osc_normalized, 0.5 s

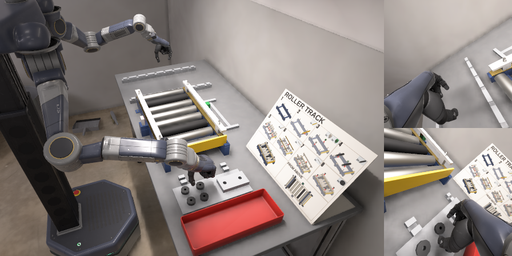R 489 -487 60, -1 0 -100, 94 34 -1, 32, tips 15 14 124, 15 79 126, 7 43 74, -10 40 66, -21 39 60. L 592 298 193, -1 0 -100, -98 -17 1, 32, tips 15 -14 124, 15 -79 125, 6 -43 74, -10 -40 66, -22 -39 59. Base. Camera 233 -1084 794, 28 74 -61, 93 -36 -1

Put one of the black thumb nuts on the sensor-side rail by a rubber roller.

[0.001, 0.000, -0.069, -0.005, -0.012, 0.000, 0.50, 0.000, 0.036, 0.000, 0.000, -0.032, 0.000, 0.000, 0.000, 0.000, 0.000, 0.000, 0.000, 0.000, 0.000, 0.000, 0.001, 0.000, -0.002, 0.000, 0.000, 0.000, 0.33, 0.000, 0.000, 0.000, 0.000, 0.000, 0.000, 0.000, 0.000, 0.000, 0.000, 0.000, 0.000, 0.000, 0.000, 0.000, 0.000, 0.000, 0.000]
